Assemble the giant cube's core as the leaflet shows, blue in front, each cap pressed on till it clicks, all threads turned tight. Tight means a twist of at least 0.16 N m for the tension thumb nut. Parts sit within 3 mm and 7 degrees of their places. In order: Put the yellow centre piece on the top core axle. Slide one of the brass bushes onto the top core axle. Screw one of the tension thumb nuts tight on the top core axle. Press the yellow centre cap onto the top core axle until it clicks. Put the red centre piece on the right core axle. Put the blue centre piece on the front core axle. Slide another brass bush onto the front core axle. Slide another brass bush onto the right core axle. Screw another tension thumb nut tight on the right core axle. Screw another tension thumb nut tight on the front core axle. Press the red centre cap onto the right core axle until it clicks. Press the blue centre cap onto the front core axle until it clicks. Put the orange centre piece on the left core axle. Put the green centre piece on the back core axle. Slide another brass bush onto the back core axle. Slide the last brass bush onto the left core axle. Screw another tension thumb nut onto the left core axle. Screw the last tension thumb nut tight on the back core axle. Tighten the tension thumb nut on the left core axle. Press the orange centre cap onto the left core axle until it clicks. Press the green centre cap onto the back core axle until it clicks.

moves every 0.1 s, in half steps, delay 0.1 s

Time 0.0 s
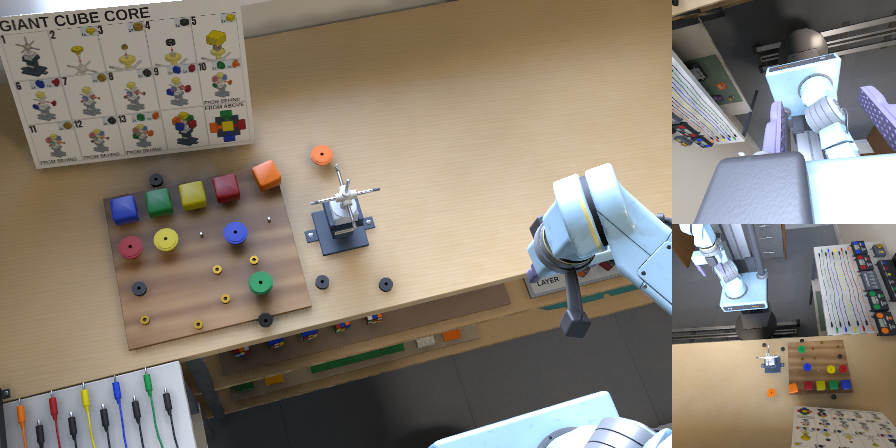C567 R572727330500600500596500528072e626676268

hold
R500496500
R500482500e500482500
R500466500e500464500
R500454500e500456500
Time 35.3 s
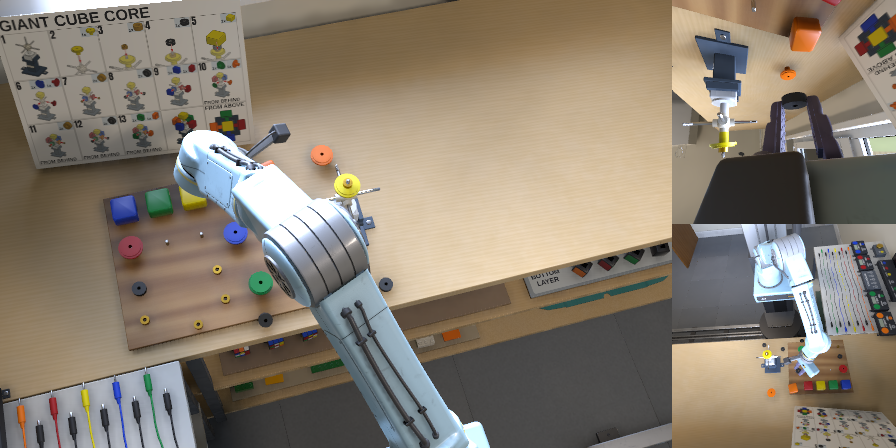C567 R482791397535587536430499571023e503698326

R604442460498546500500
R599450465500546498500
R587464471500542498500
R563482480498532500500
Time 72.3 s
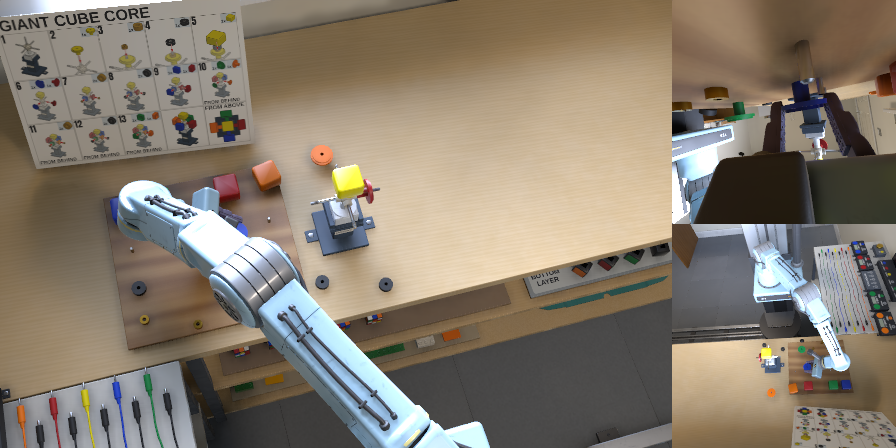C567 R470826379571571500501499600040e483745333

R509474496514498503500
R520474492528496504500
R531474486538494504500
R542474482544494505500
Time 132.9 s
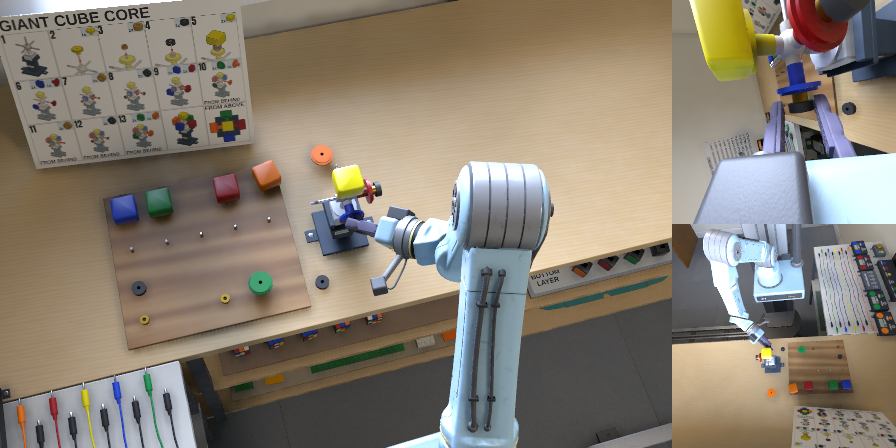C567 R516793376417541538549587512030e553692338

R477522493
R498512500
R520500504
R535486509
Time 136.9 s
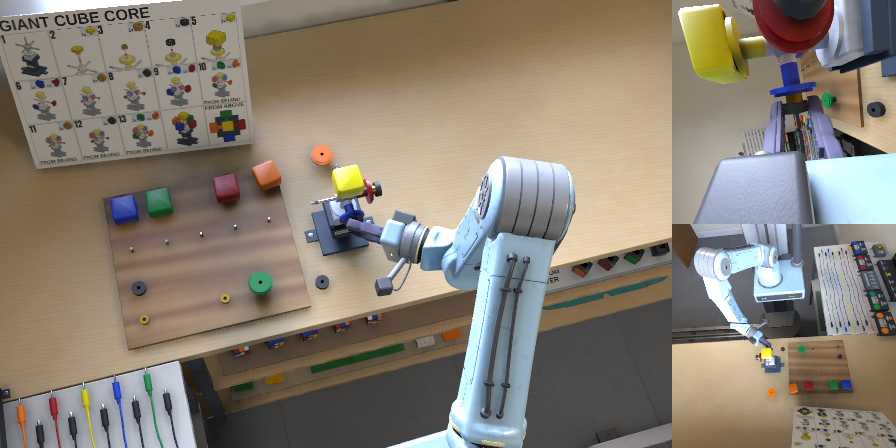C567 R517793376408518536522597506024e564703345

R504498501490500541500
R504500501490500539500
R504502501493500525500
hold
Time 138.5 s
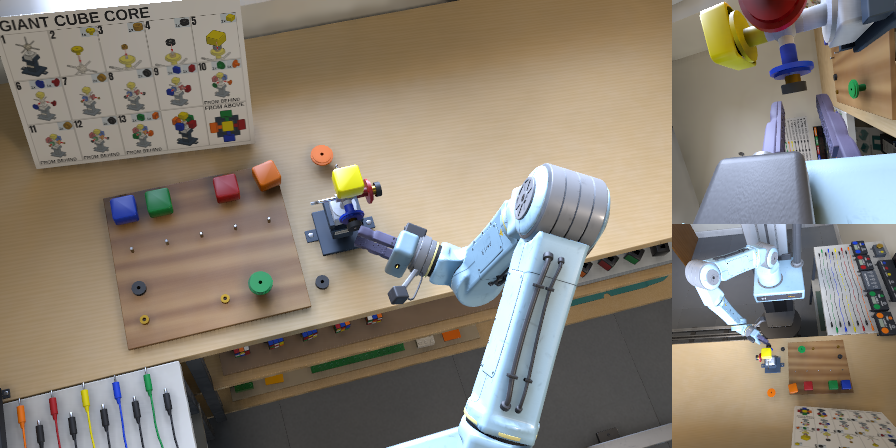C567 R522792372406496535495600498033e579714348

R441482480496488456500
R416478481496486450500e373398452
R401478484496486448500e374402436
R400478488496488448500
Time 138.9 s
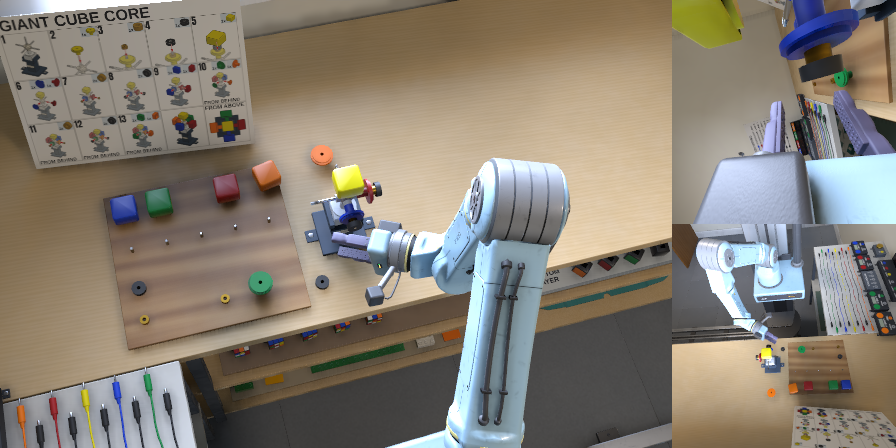C567 R508788367407527526527596497050e560697341

R396484498496488448500
R396490508496486450500
R400500521498486451500
R411514537497488453500
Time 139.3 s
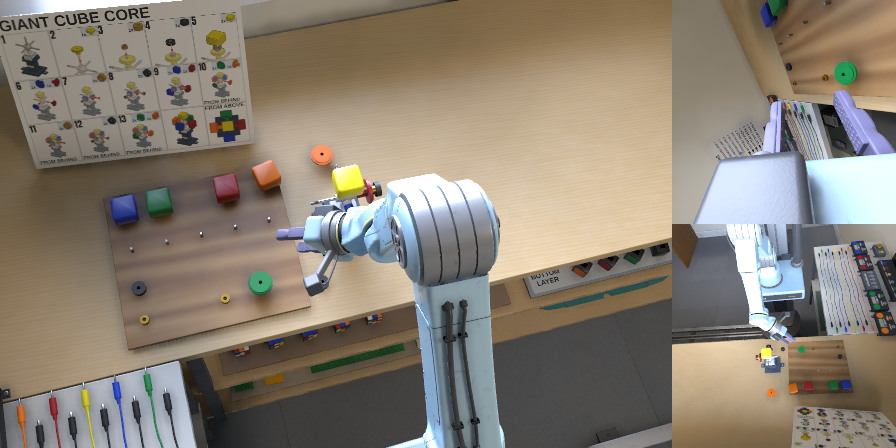C567 R486785367422560516561579499050e535682326

R423528550497490454500
R434546566497490454500
R442558576497488454500
R453566580496488456500e390596521
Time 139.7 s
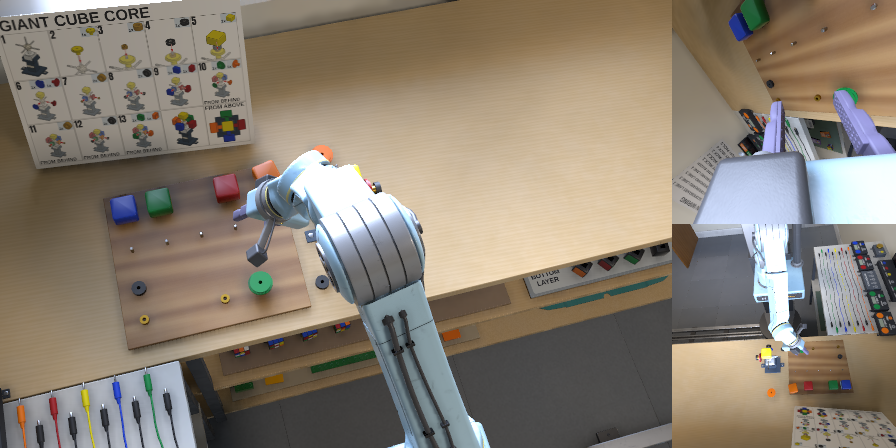C567 R469793379445583508584554504050e515687323

R462568578496490458500
R467566571497492463500
R475562564496492467500
R478558557496492469500
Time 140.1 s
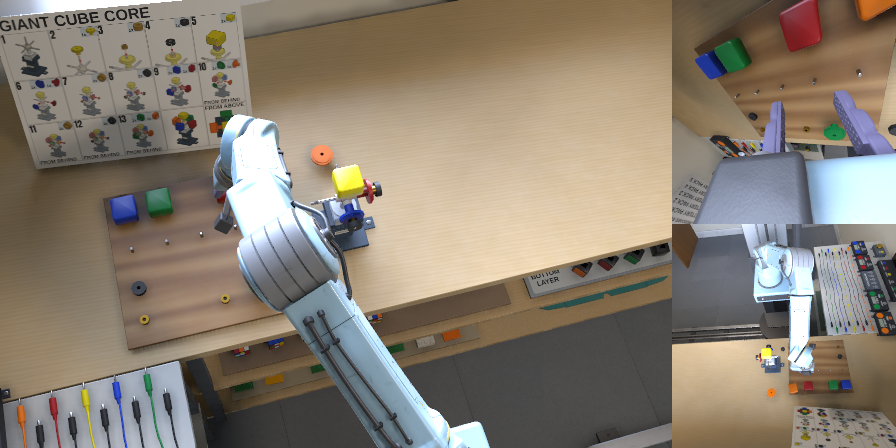C567 R461807395472596503595528511050e494709328

R482554547498492471500
R484548540499494473500
R488538530498494477500
R492528521498496481500
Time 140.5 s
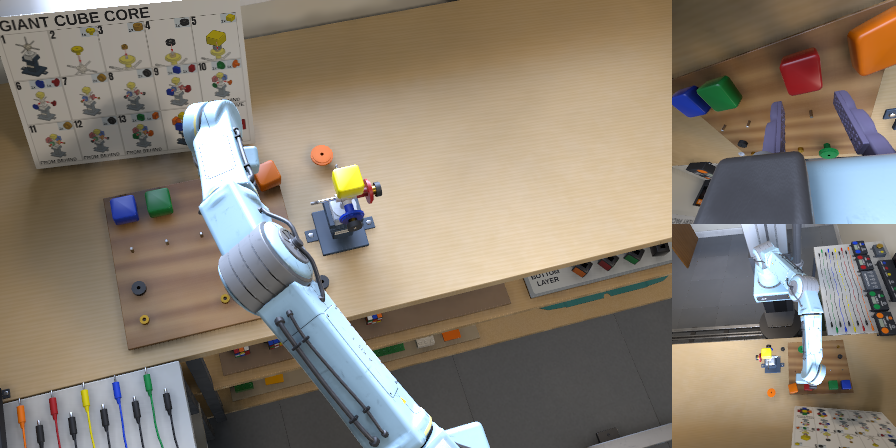C567 R457817405493600501599507516050e487732334

R498514510500498490500
hold
hold
R498502498500496500500
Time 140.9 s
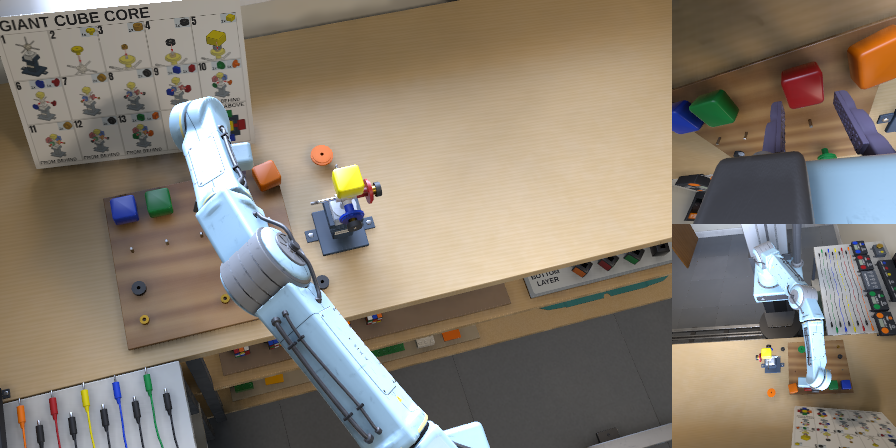C567 R456820407500600500598500517050e486743336

R497506495500492500500
R498514491500490500500
R498522491500490500500
R497526493
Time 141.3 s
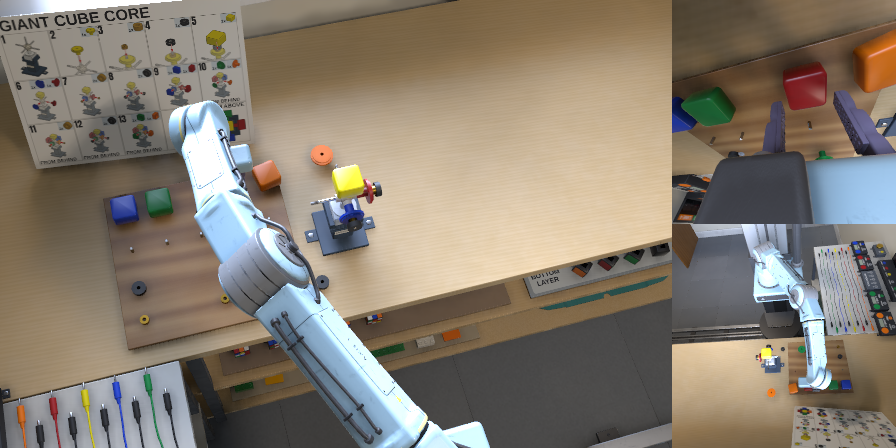C567 R456822406500600500597500523050e486742335

R500528498500498500500
R502524500
R502528500498500500480
hold
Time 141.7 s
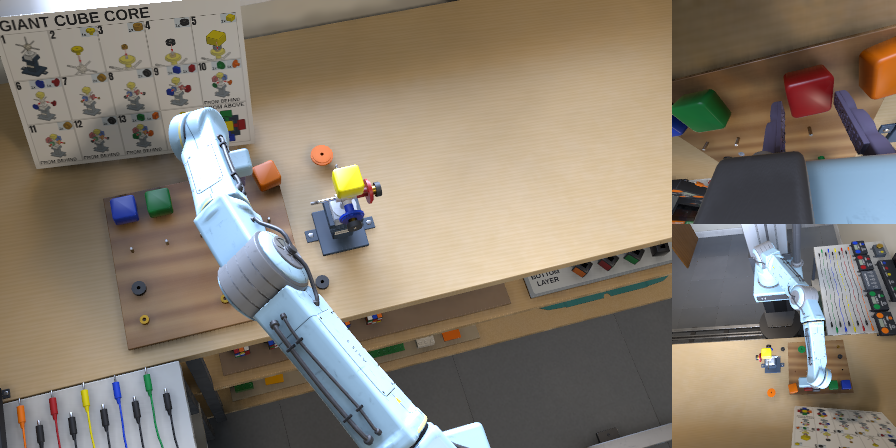C567 R456825405501600501597499525050e485744335

R502514502
hold
hold
R502486500
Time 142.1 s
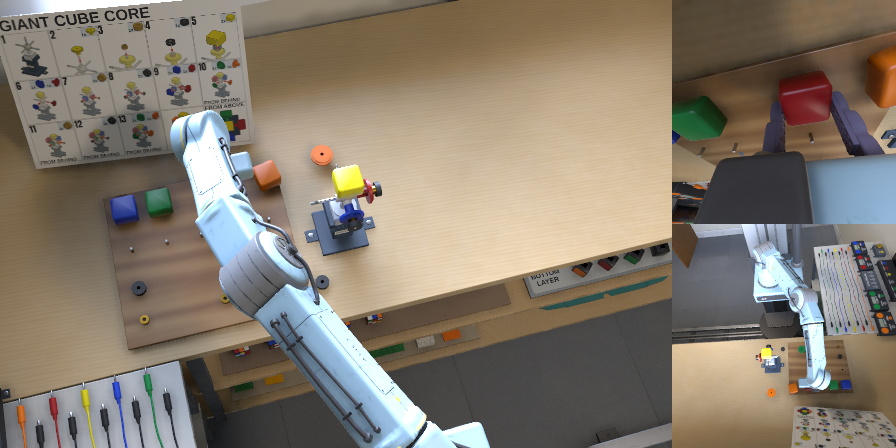C567 R456828405500600500597500525044e486747336

R504470501500500502500
R514452501489500506500
R531444500474502507500
R552426504465502513500
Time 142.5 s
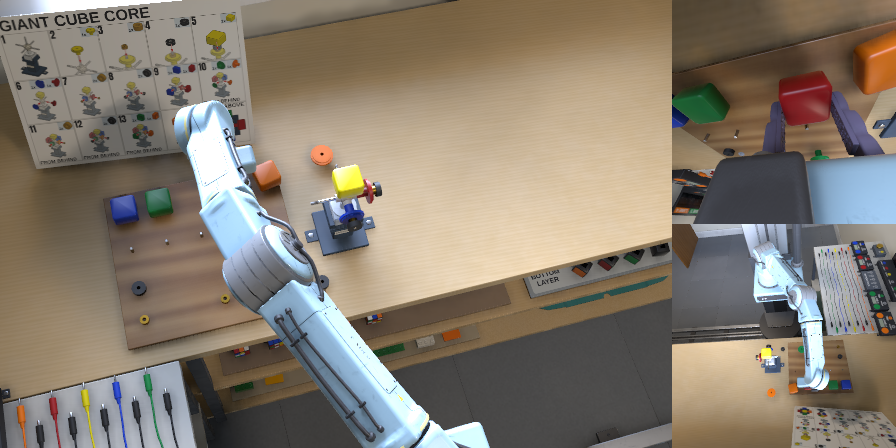C567 R458821405498600494597504525044e487742337

R567412503464502519500
R579404504462502525500
R583406504464502529500
R584406507469502535500
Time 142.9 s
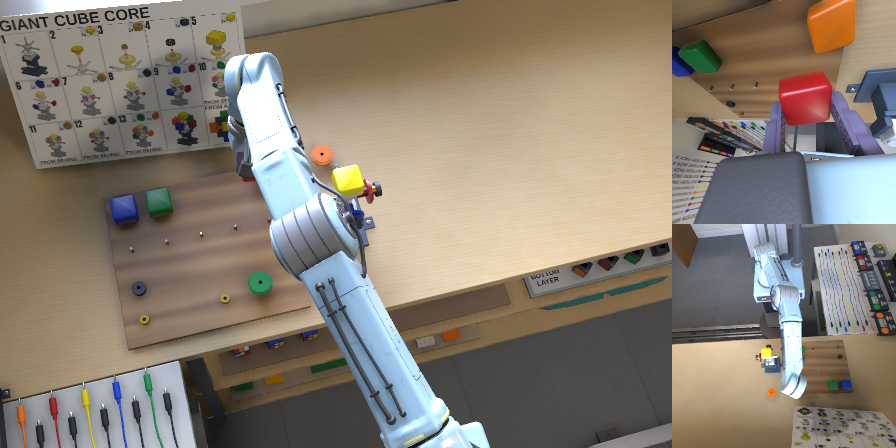C567 R473802406483593468595524520044e502735346

R586408507472502537500e590470528
R590412508474504540500
R594420511477506544500
R604438513482508551500
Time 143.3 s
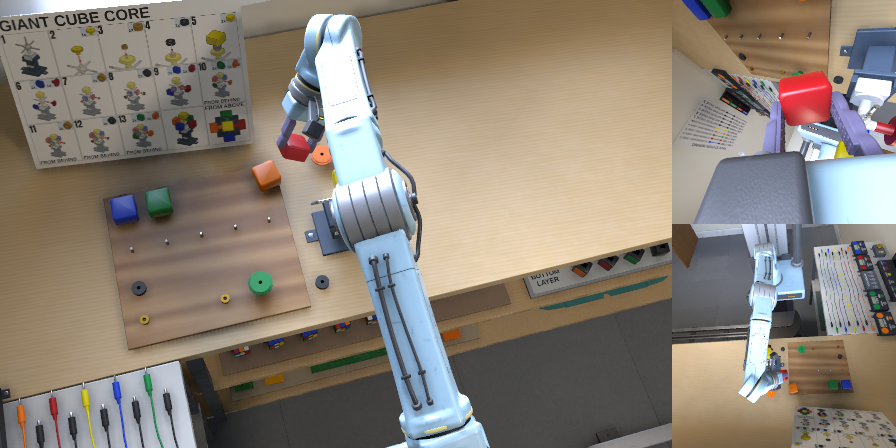C567 R492783408458577452585552510044e522729353

R611460514485510556500
R614496511490512559500
R610522500496516562500
R597540483500520561500e602512502
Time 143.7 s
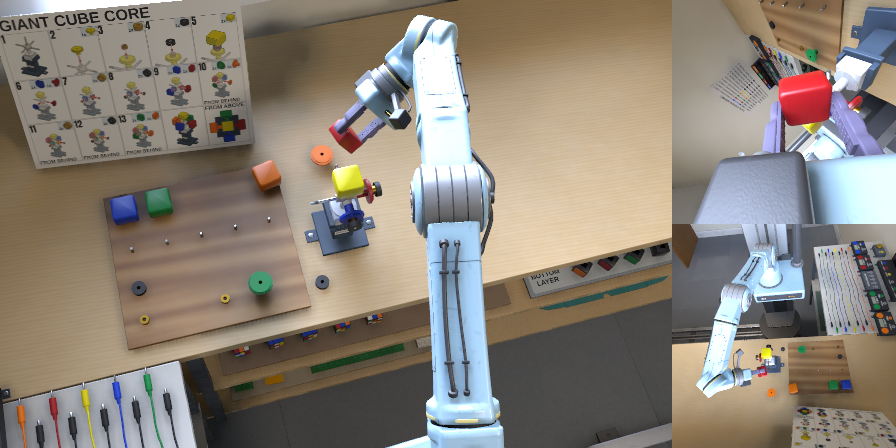C567 R516777411427548451556583498044e548729358

R588550469504522560500e593512496
R565548462510524553500e583508492
R547542458511524547500e576508489
R527528465509518535500e551508492
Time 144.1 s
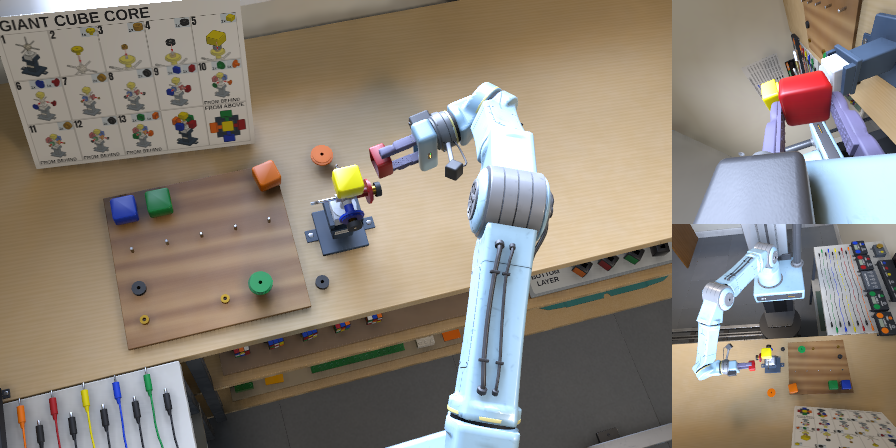C567 R533787404407513467515599496044e568732357

R511516476506512522500e530504494
R502506488504506511500
R501502496
hold
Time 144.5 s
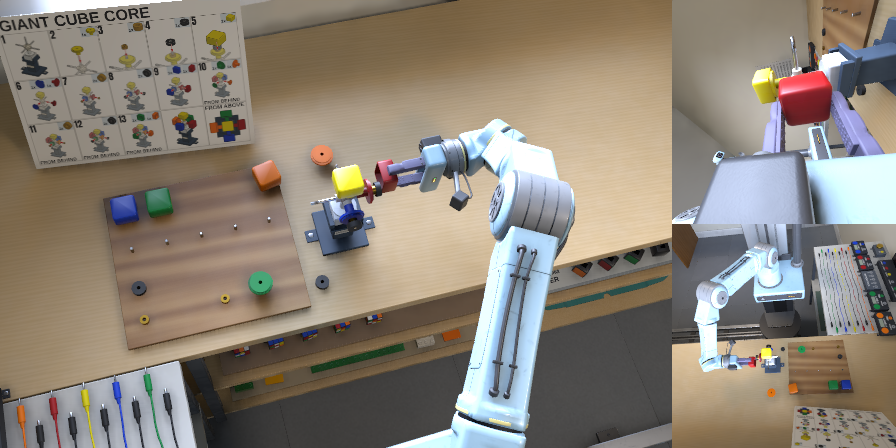C567 R535790400403500474500600500044e576733356

hold
hold
R505498487
R506498473
R494498470
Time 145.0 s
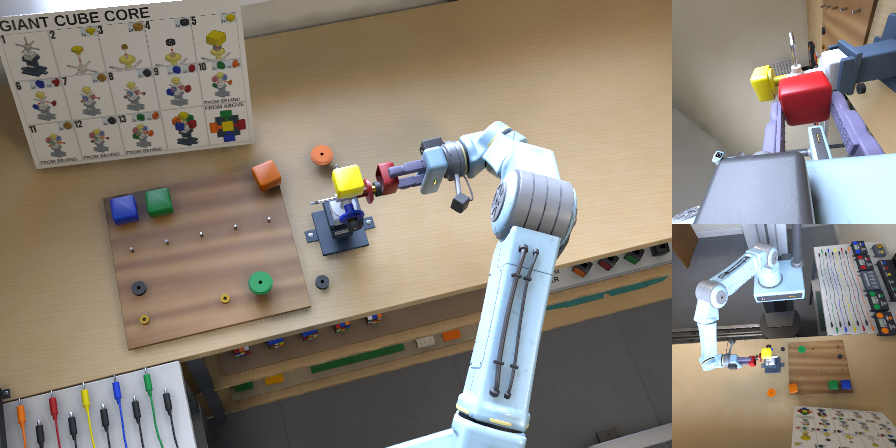C567 R536790398403500474500600500044e577732355

R478498475
R476498485
R483500493
R484502497
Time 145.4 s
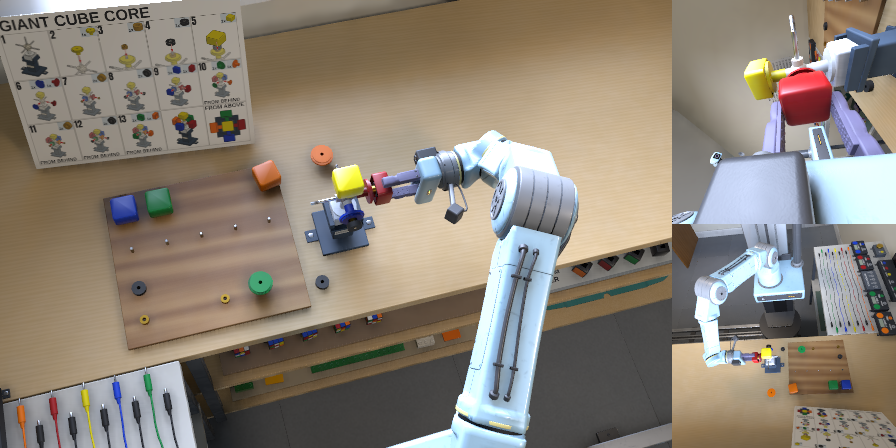C567 R532790393403500474500600500044e575727354

R480500496
R481500494
R477500493
R477500493
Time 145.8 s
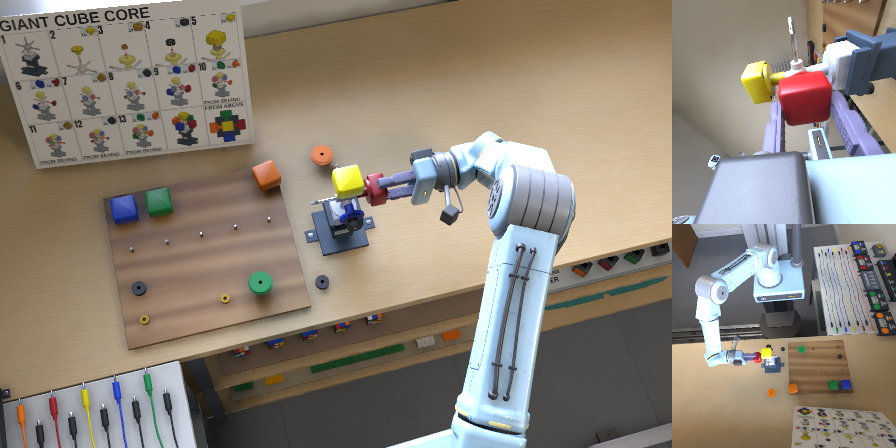C567 R530790393403501475501600500044e574726354

hold
hold
R492500498
R506500501
R508500502
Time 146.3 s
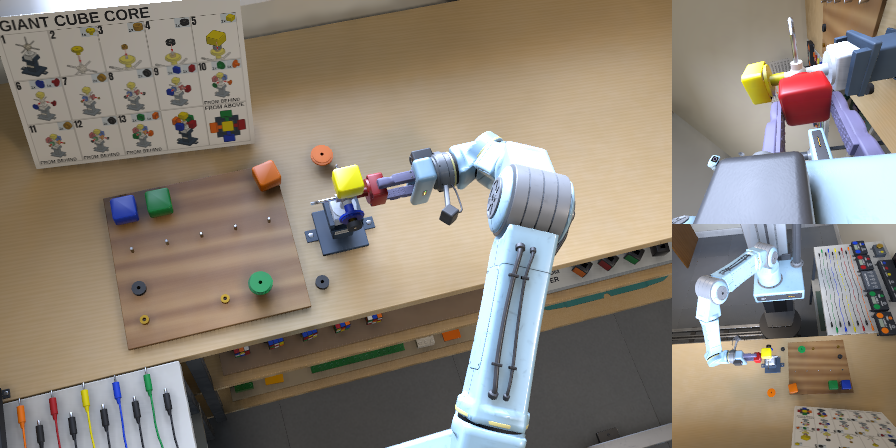C567 R530790393403501474501600500044e574727354

hold
hold
R502500500
R498500500500500502510
R498500500500500502505
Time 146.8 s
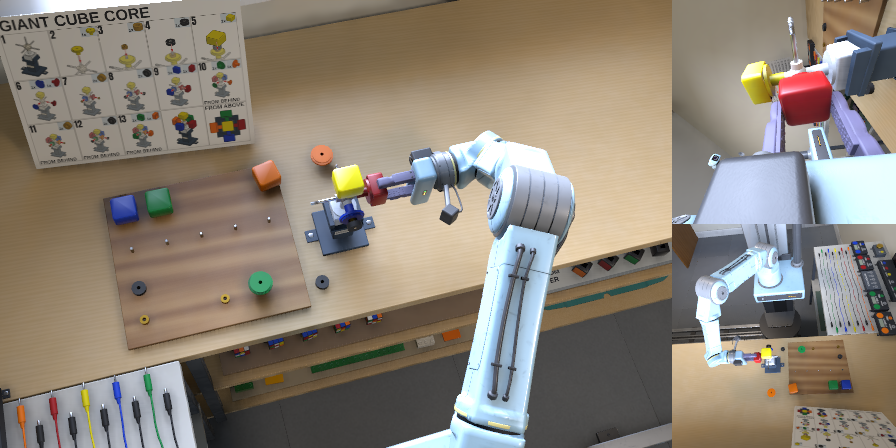C567 R530790393403501474501600500044e574727354

R500500500
hold
R502500500
R508498502
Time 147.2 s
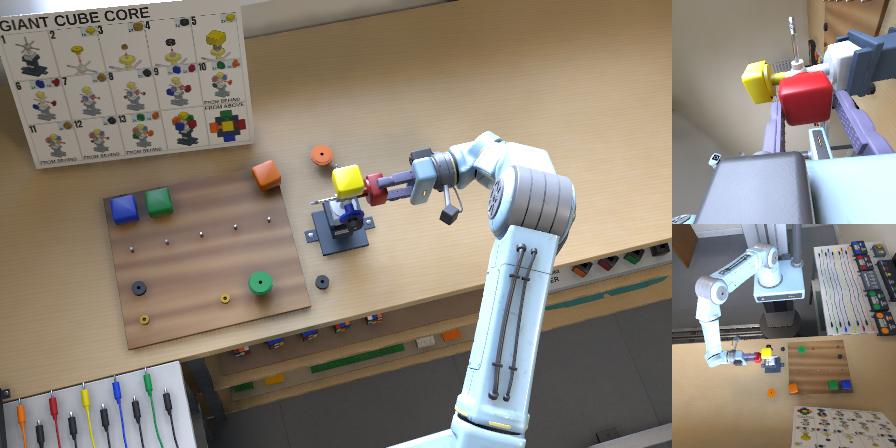C567 R530790393403500474500600500049e574727354

R517496505
R527496507
R531496506498498498500
R524494501500488490500e502500500
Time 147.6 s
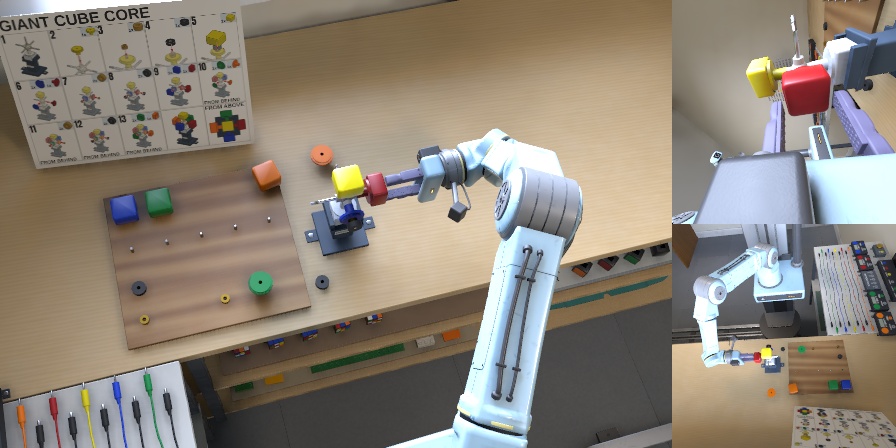C567 R534789394403500474500600500049e577728354

R514486493502476482500e488488500
R506474481502462472500
R502464470503452464500
R493456462506448458500
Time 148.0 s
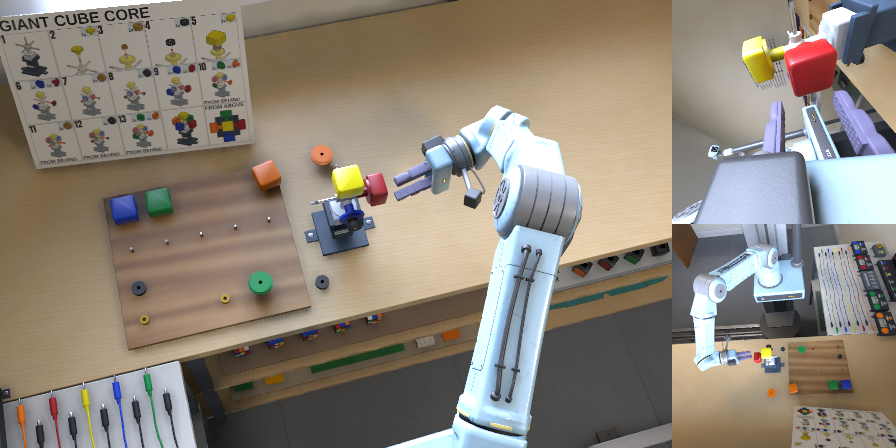C567 R538785392412516455516599503049e576725354

R482450458508446459500
R470446455510444459500
R460448455513442458500
R452452456516444460500
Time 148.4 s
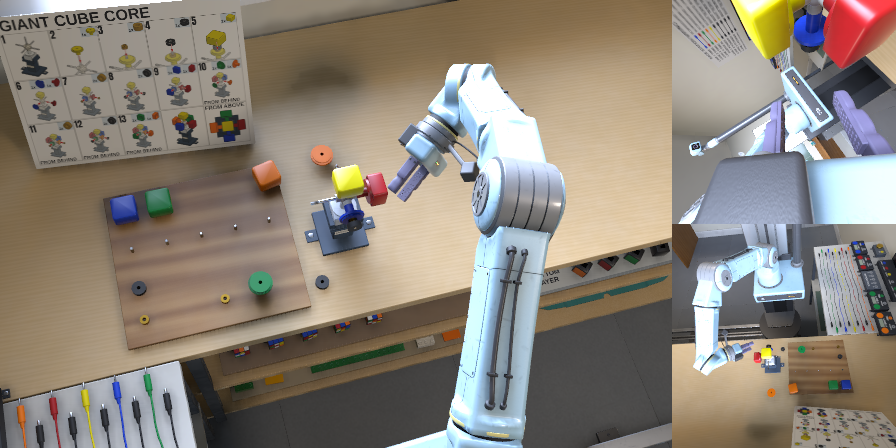C567 R533775382445543428542588521049e565712350

R445456458518444463500e405440467
R436462463520442463500
R431474470521442465500
R425488479525442468500
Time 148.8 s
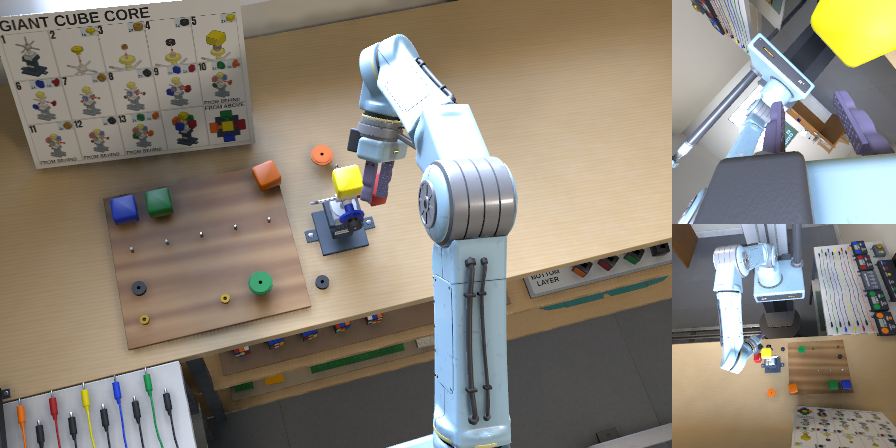C567 R521766374492563423549570552049e546700344

R423502487526442471500
R417516496526440471500
R416528503528442473500
R416540512529440477500
